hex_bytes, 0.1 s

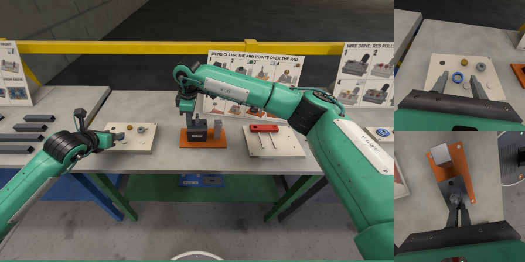R -29 449 486, 0 100 -2, -12 -2 -99, 8. L -326 477 443, 13 60 79, 99 0 -17, 54. Base. Head 0 46. Camera 1374, 0 72 69, 100 0 0

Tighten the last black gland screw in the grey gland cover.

800800800800800800CB9800800800800800800833800800800800800
